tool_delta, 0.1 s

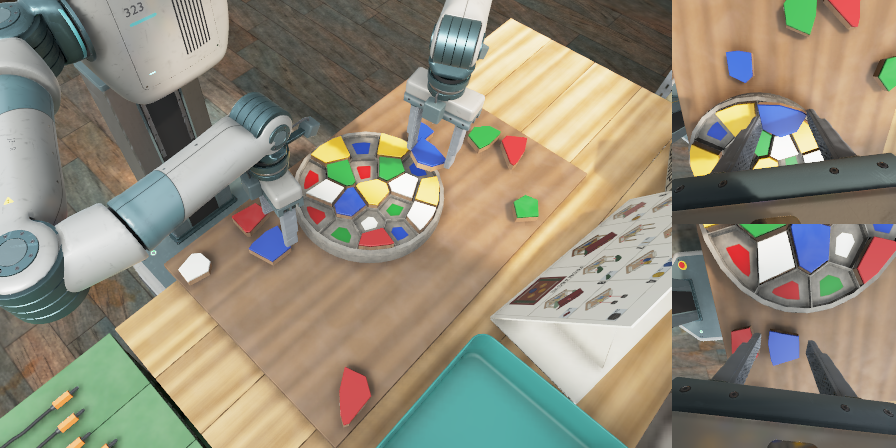R -104 793 506, 1 100 0, 53 0 -85, 72. L 185 777 662, 0 100 1, 82 0 -57, 72. Base. Camera 879, 0 84 54, 100 0 0

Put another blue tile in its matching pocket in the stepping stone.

R477503512500499480500 L490487505500500515490 B500500500
